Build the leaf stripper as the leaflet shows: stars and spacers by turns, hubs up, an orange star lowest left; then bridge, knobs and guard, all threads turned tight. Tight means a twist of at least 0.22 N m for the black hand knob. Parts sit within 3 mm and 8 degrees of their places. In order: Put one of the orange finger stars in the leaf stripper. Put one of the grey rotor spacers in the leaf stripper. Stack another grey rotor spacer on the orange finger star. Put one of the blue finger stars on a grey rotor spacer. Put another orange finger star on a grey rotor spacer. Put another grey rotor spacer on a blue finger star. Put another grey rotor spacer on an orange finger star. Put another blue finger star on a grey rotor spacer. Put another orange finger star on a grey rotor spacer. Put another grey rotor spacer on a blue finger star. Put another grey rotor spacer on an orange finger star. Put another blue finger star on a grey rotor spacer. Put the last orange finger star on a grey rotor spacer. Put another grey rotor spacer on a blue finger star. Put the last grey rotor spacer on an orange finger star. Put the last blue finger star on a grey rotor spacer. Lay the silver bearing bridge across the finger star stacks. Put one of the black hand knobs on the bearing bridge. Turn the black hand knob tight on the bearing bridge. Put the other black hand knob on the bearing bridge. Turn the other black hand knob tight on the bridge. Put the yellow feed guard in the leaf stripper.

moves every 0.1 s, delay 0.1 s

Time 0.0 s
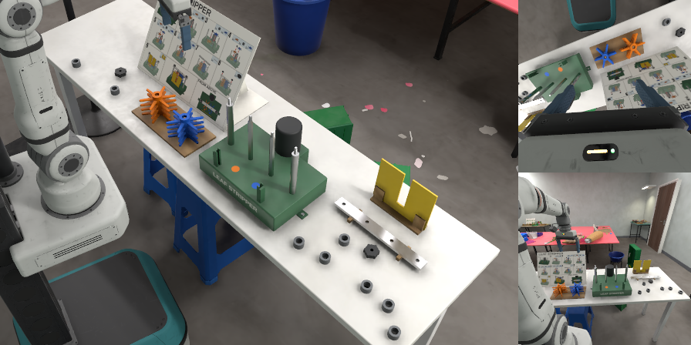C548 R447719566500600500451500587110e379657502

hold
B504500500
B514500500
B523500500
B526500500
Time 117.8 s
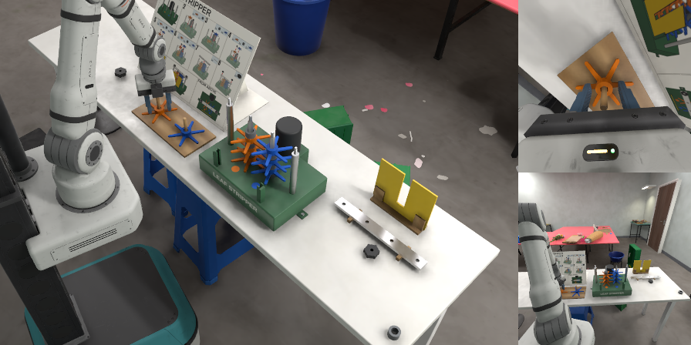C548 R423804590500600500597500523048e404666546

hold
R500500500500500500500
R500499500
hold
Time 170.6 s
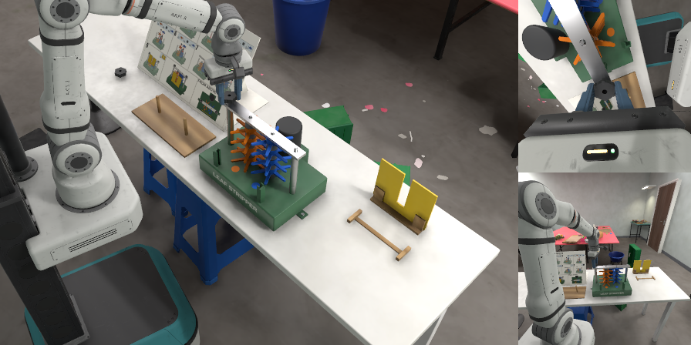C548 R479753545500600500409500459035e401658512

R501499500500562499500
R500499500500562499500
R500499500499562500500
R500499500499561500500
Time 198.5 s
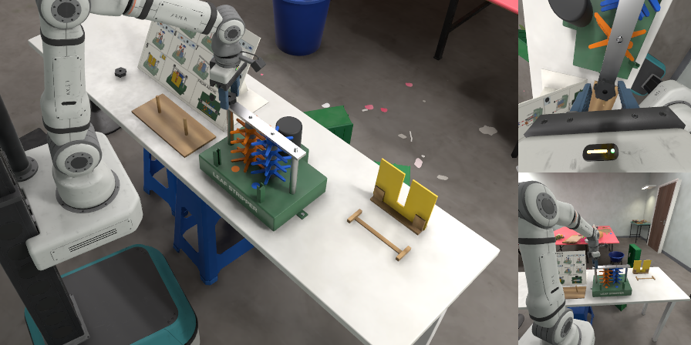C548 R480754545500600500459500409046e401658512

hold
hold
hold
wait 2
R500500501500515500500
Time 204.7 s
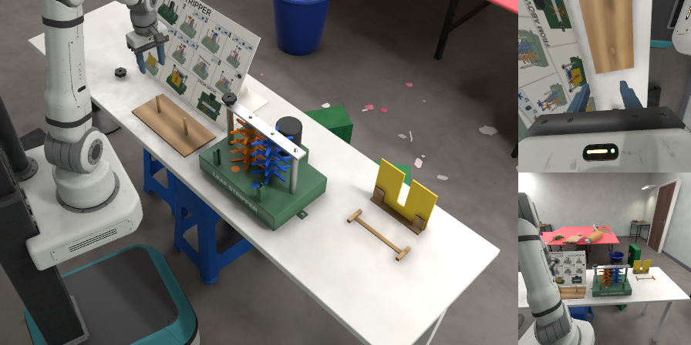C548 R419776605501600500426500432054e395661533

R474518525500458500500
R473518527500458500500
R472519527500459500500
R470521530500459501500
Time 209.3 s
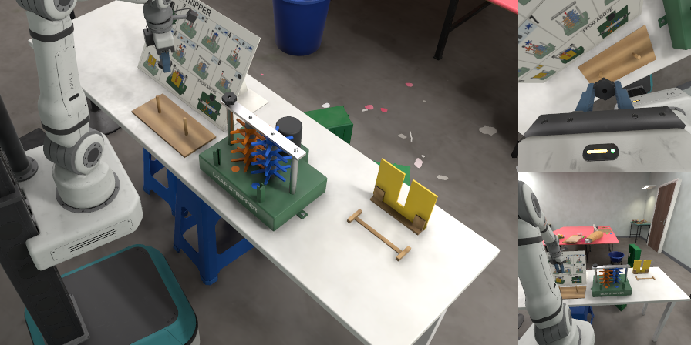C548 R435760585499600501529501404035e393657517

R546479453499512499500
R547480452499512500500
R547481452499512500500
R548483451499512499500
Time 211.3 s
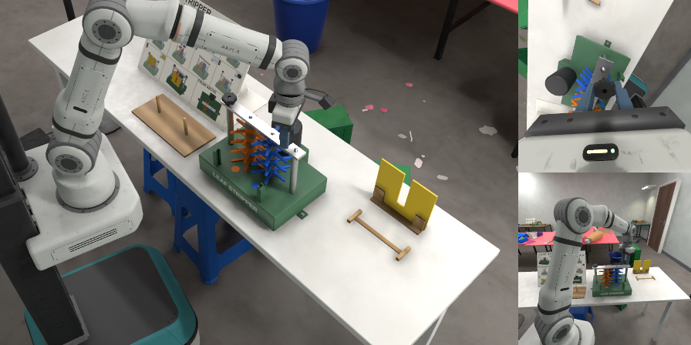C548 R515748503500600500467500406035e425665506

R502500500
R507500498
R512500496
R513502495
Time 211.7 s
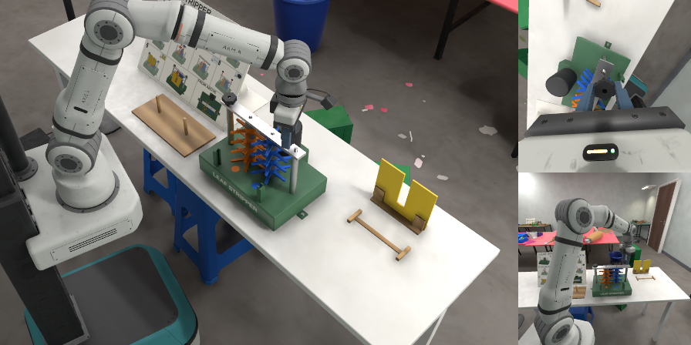C548 R517748503500600500467500406035e426665506

R511504496
R506505498
R502506499
R500507500
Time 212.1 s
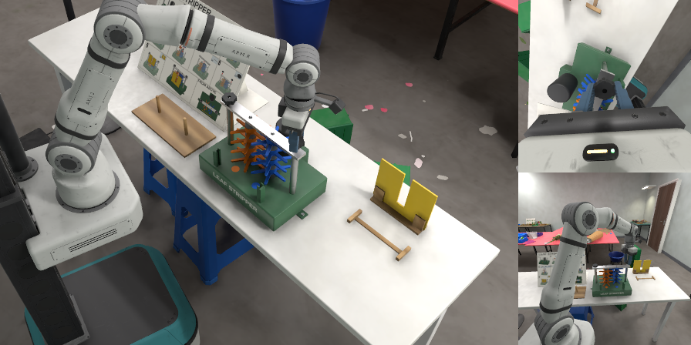C548 R521749501500600500467500406035e431667505

R500507500
R500507500
R500507500
hold
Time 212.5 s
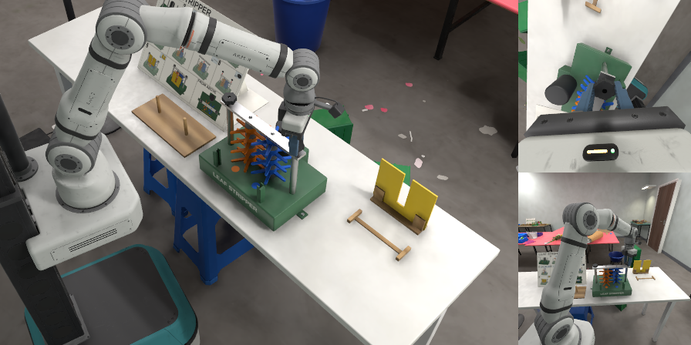C548 R521752501500600500467500406035e432667505

hold
hold
R500500500500515499500
R500500500500531500500
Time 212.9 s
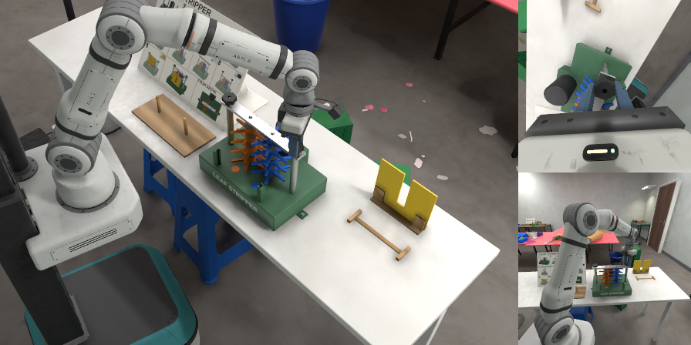C548 R521753501500600500466500406035e432667505

R500500500500546500500
R500500500500555500500
R500500500500560500500
R500500499500561500500
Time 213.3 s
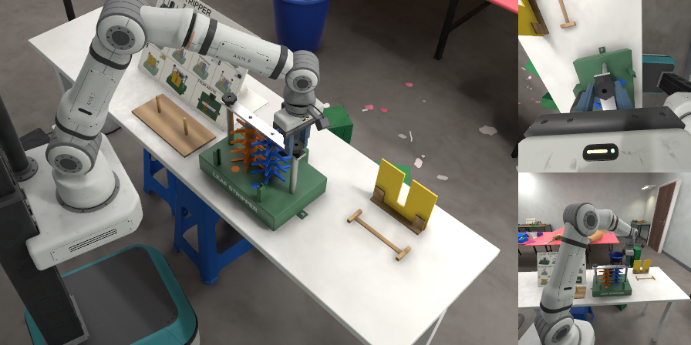C548 R521753501500600500414500449035e432667505

R500500499500561500500
R500500499499561500500
R500500499499562500500
R500500499500562500500
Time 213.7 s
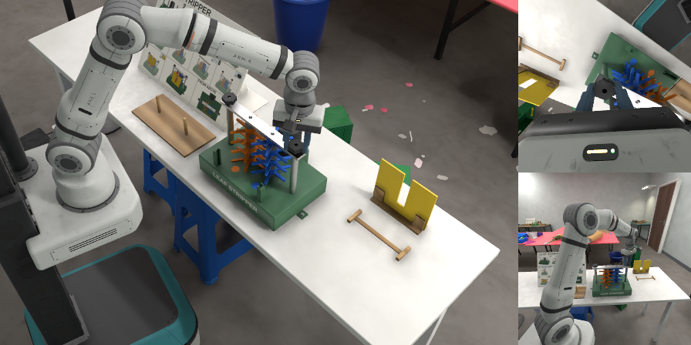C548 R521753501500600500405500532035e432668505

R500500499500561500500
R500500499499561500500
R500500499500562500500
R500500499500562500500
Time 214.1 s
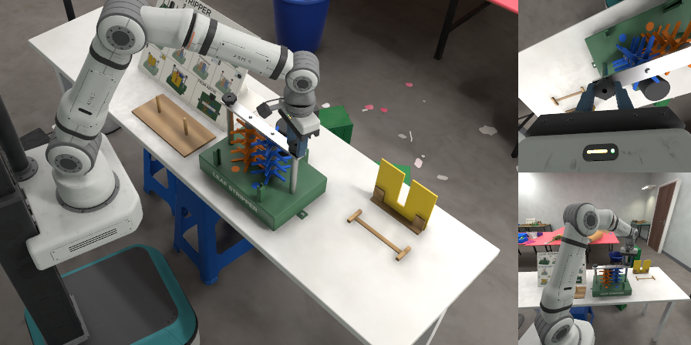C548 R521753501500600500464500593035e432668505

R500500499500561501500
R500500500500561500500
R500500500500561500500
R500500500500562500500
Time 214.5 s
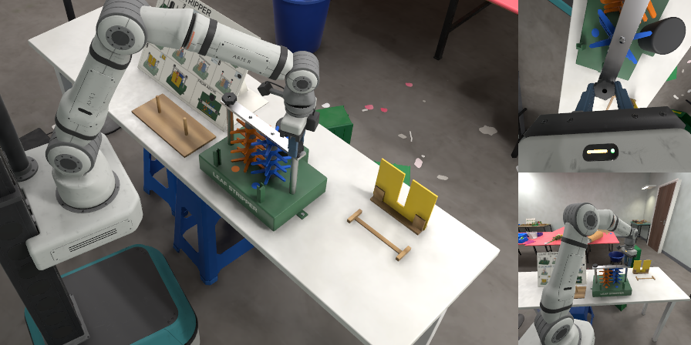C548 R521753501500600500549500587035e432667505

R500500500500562500500
R500500500500561500500
R500500500500561500500
R500500500500561500500
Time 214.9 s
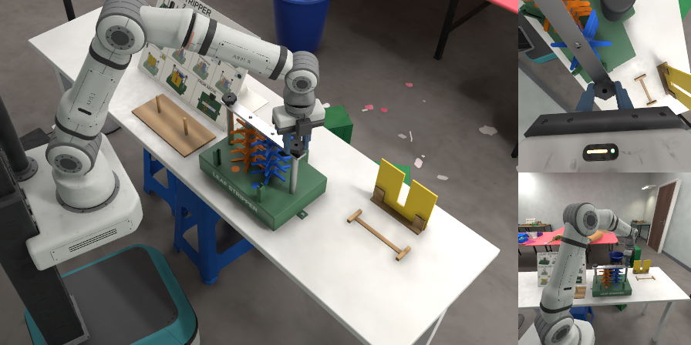C548 R521753501500600500598500519035e432667505

R500500500500562500500
R500500500500562500500
R500500500500561500500
R500500500500559500500
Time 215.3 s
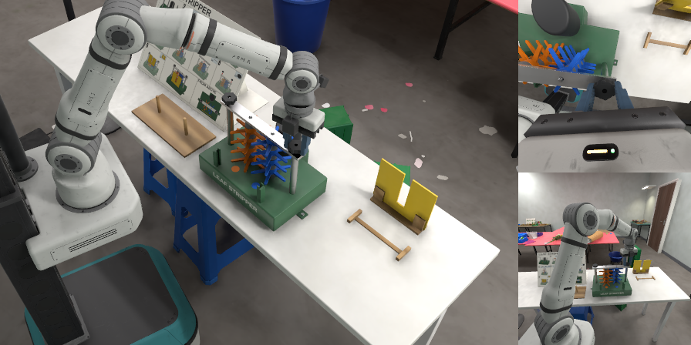C548 R521753501500600500577500437035e432667505

R500500500500549500500
R500500500500537500500
R500500500500520500500
hold
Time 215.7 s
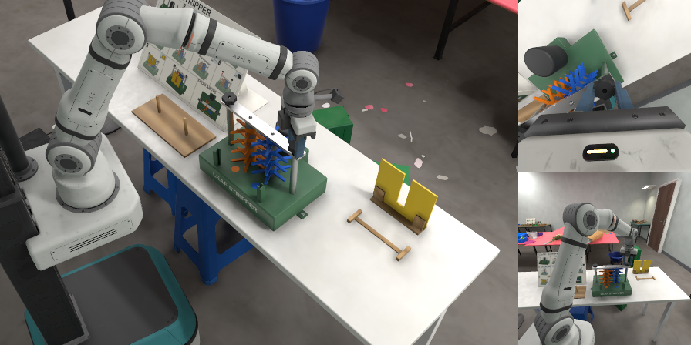C548 R521753501500600500525500403035e432667505

R500500500500501500500
hold
hold
R500500500500500500512
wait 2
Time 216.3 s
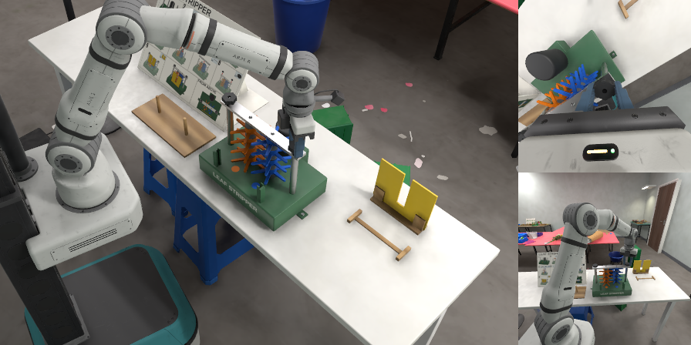C548 R521753501500600500523500403035e432667505

hold
hold
R500500500
R500500500500498500500
R500500500500486500500
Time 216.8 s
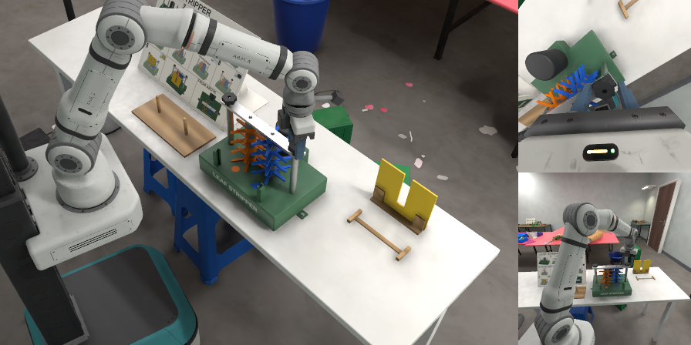C548 R521753501500600500523500403047e432667505

R500500500500471500500
R500500500500455500500
R500500500500445500500
R499500499501441500500
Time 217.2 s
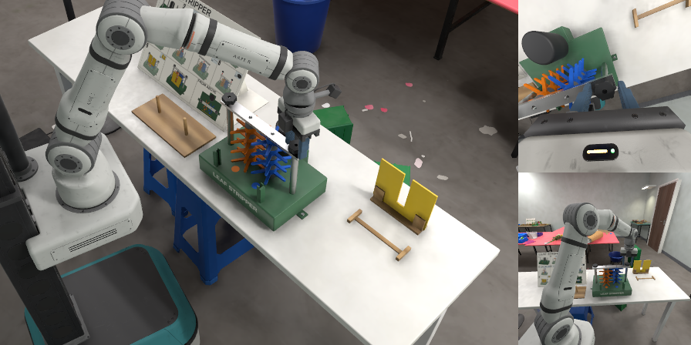C548 R521753501500600500557500418047e432667505

R499499499501440500500
R500499500500439500500
R500500500500439500500
R500500500500439500500
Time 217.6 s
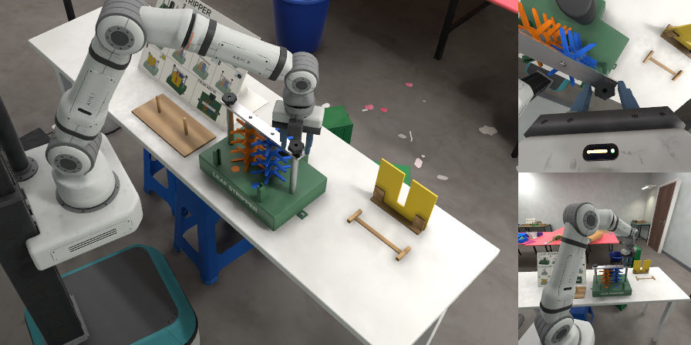C548 R521753501500600501599500488047e432667505

R500500499500439500500
R500499500500439500500
R500500500500439500500
R500500500500439500500
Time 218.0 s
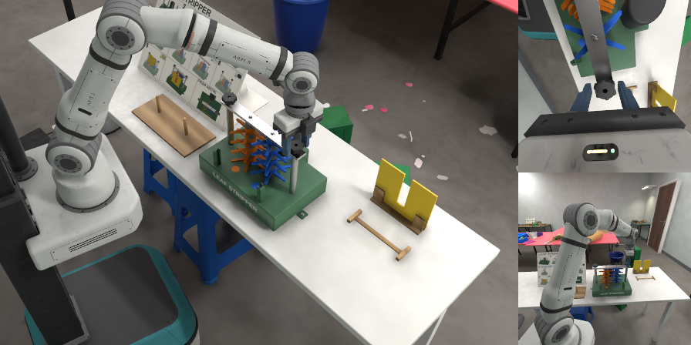C548 R521753501500600501573500568047e432668505

R500500500500439500500
R500500500500440500500
R500500500500440500500
R500500500500439500500
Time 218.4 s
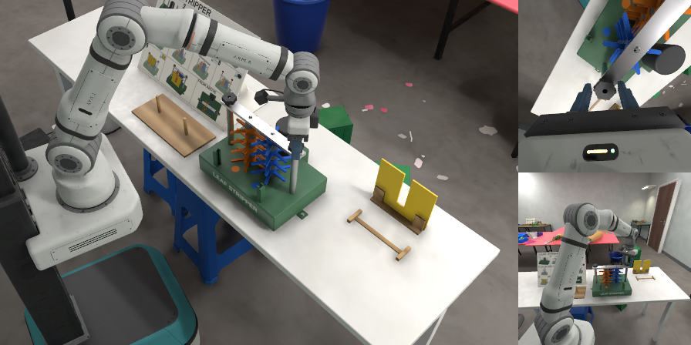C548 R521753501500600500496500600047e432668505

R500499500500439500500
R500500500500439500500
R500500500500439500500
R500500500500439500500
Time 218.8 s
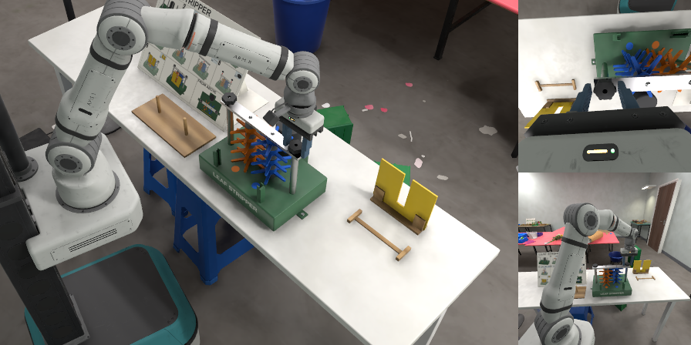C548 R521753501500600500428500570047e432668505

R500499500500439500500
R500499500500439500500
R500500500500442500500
R500500500500452500500
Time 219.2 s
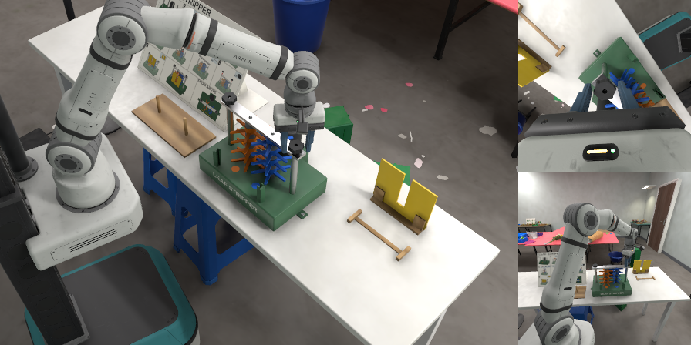C548 R521753501500600500400500490047e432668505

R500500500500464500478
R500500500500480500500
hold
hold
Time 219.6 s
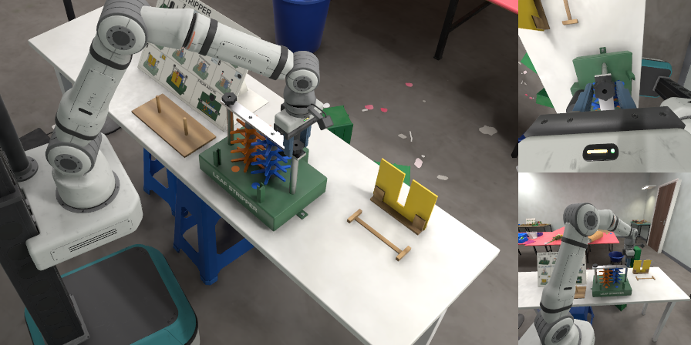C548 R521753501500600499426500432036e432668505

hold
hold
R500500500500514500500
R500500500500530500500
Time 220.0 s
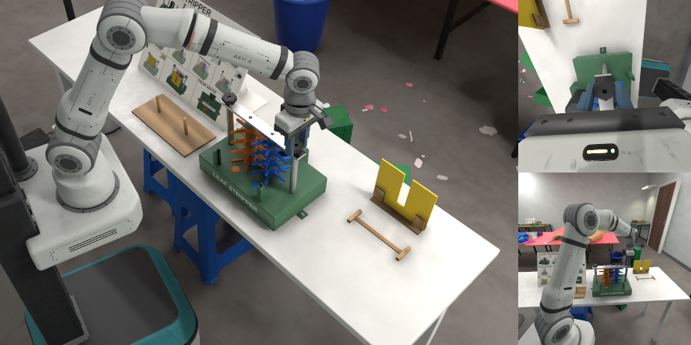C548 R521753501500600499426500433035e432668505

R500500500500546500500
R500500500500555500500
R500500500500559500500
R500500500500560500500
